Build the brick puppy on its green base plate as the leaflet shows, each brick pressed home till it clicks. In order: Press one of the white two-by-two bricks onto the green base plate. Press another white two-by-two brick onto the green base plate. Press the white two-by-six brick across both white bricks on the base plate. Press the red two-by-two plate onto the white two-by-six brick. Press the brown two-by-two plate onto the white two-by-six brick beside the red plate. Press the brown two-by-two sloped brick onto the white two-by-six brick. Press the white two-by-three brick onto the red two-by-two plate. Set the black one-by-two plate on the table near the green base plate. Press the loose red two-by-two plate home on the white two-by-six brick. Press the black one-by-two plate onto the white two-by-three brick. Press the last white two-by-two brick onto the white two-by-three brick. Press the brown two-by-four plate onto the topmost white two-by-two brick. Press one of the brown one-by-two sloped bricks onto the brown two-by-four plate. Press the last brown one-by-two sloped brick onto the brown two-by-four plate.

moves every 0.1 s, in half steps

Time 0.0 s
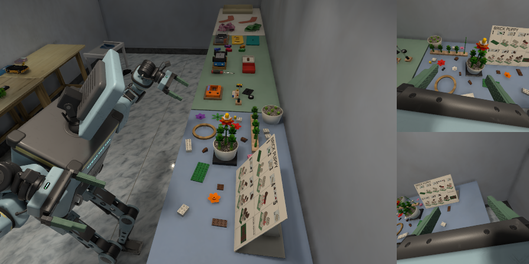C539 R433630340589546493489506401110e334641299 L482658526583554484474513404110e405684577

hold
R502498501 L501498498
R503496502499498502500 L501496496500502500500
R509490504499494504500 L503488485500506503500
R518482505500490507500 L507478473500512507500
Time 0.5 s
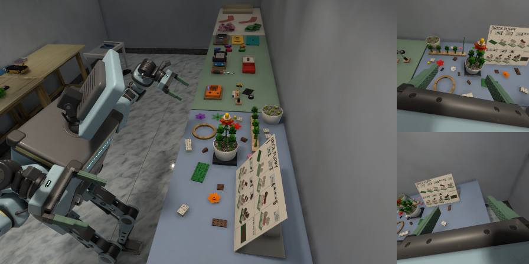C539 R434629341588547494490505401110e334638300 L483657525582554483472513405110e406682577

R531482507498484513500 L512466459502520511500
R542484510497476518500 L515456444502526514500
R550496509496472519500 L517452434501530516500
R556512508495472518500 L520456426501532516500
R557524506495472518500 L522464420503532517500
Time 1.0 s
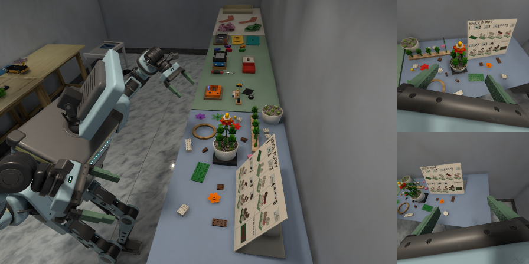C539 R448628342577562512514502401110e340624304 L487645507565566463445508417110e416659576

R557530506493472520500 L523474416506532516500
R557534506493470520500 L523484411506532516500
R556534508493470520500 L525490410506532516500
R554536511492472519500 L525492412507532515500e551428448
R550538516491474516500 L523492416508532513500e553436442
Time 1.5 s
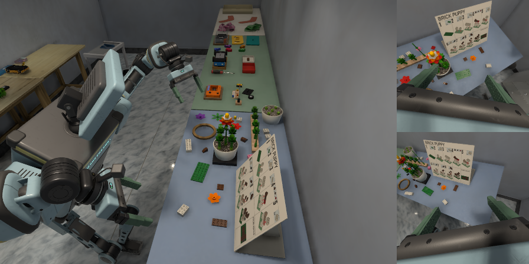C539 R463638344558577526540501408110e358615308 L493641483540578452421503438110e428634565

R542534517494478513500 L519494428508526510500e549450444
R530526514493484510500 L515496444504520508500e537464455
R516516512495490507500 L509498463504514505500
R507508507498494503500 L504498483
R503504502 L502498494500502500500
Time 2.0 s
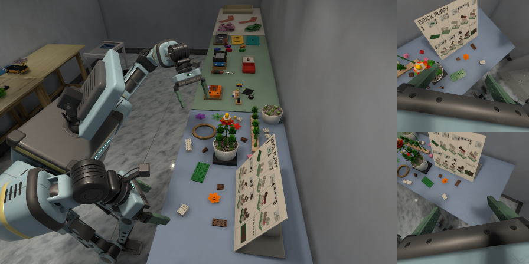C539 R469643347549582529550500414110e369612311 L496640472529582450414500450110e437625554

hold
L500500500
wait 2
B501501499
B502505497
B504509495
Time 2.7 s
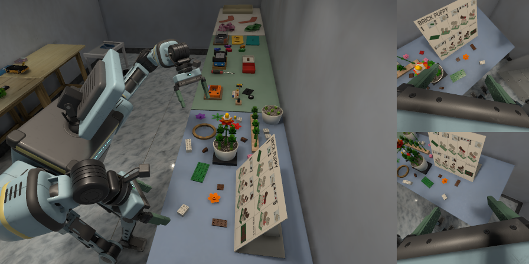C539 R469643347550582529550500413110e369612311 L497640471529582450413500450110e438625554

B507514493
B510518490
B512522487
B513525485
B514528484
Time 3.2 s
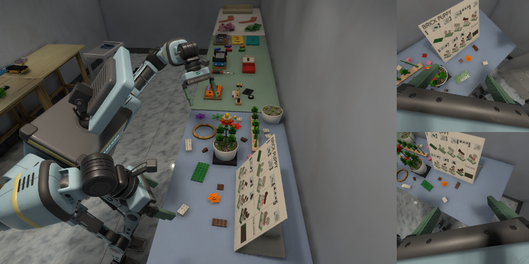C539 R473643351551582526546500411110e372613320 L506640474527582449411500454110e451625559

B516531483
B518534481
B518535480
B519536479
B519537479
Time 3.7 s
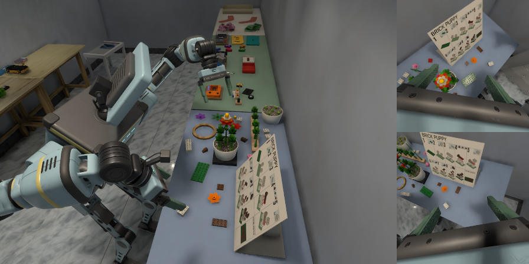C539 R481643358553582523539500408110e378613334 L523640478523582447408500461110e474625567

B519537479
B519536480
B519534480
B517533481
B516531482
